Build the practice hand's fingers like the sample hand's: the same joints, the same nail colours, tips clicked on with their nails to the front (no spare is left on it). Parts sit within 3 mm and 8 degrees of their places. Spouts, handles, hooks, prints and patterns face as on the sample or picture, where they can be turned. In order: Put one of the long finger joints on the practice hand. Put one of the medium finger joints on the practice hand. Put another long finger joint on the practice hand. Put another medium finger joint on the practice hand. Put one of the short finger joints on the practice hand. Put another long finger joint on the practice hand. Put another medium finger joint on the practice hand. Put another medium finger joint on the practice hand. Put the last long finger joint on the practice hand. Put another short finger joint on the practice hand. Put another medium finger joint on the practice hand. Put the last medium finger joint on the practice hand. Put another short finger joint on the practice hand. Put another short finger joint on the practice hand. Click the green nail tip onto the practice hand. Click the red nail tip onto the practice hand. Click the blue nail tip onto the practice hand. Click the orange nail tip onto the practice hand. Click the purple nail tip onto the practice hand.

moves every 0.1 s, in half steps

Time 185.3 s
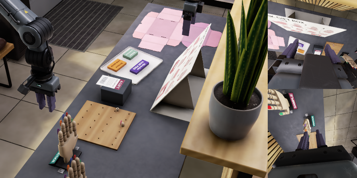C539 R432719492500600500406500535027e381608525 L564698596500600500465500406094e510673663

hold
hold
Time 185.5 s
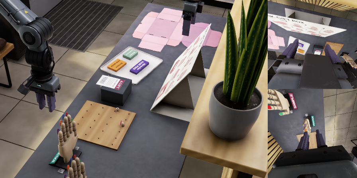C539 R432719492500600500406500535027e381608525 L564698596500600500465500406094e510673663

done
